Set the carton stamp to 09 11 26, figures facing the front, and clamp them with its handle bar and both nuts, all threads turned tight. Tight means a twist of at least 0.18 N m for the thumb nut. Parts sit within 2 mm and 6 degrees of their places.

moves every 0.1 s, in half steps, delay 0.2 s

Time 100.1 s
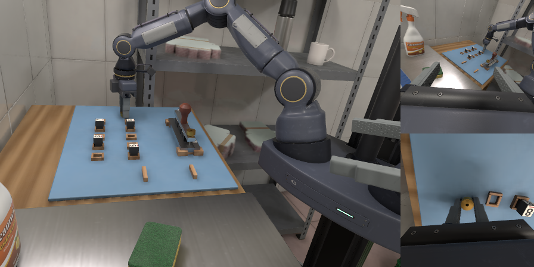C525 R448602484500600500548500412024e518509493 L555541338421518559557485581110e649477336

R516458498500482500500
R536458495500452500500e536468511
R557460492500422500500e549460515
R567466492500410500500e555456513
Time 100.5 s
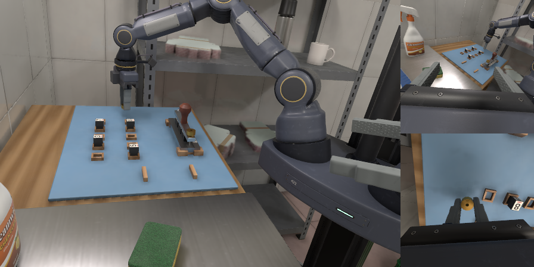C525 R450594483500600500554500416024e521504492 L555541338421518559557485581110e649477336

R570474489500406500500e554458509
R570482489500406500500e554464504
R570486489500406500500e551466501
R568486491500406500500
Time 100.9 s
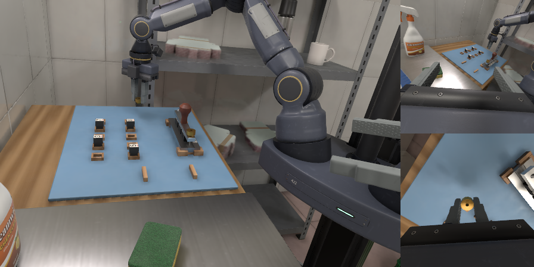C525 R463587482500600500594500465024e533495495 L555541338421518559557485581110e649477336

R566488490499406498500
R567492489499406498500
R567494489500408500500
R564496492500414500500e545470480
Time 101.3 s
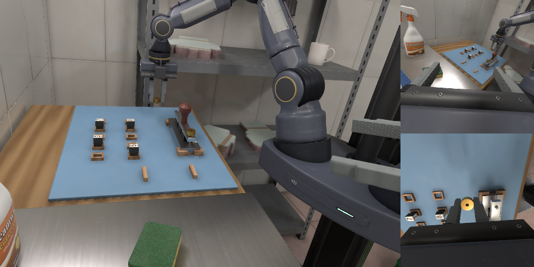C525 R477584479500600500594500535024e544487494 L555541338421518559557485581110e649477336

R557500492500420500500
R542502496500442500500
R528504497499464498500
R512502499499484498500
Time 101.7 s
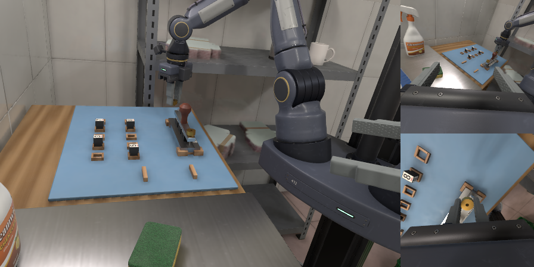C525 R491584477500600500553500585024e554481489 L555541338421518559557485581110e649477336

hold
R503498500
hold
hold
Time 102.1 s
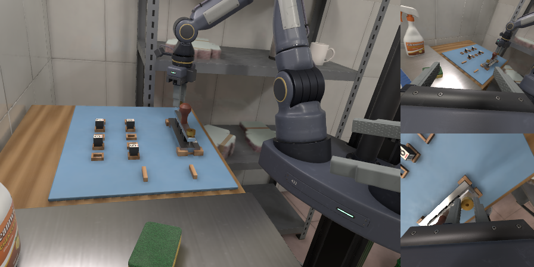C525 R494585477500600500538500592024e555479488 L555541338421518559557485581110e649477336

R503504500
R503508500
R501510502
R501510502
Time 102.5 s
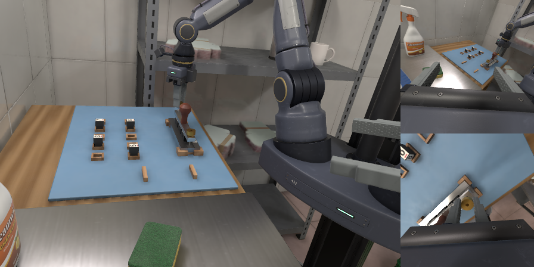C525 R494585477500600500539500592024e555479488 L555541338421518559557485581110e649477336

R502510499
R502510499
hold
hold
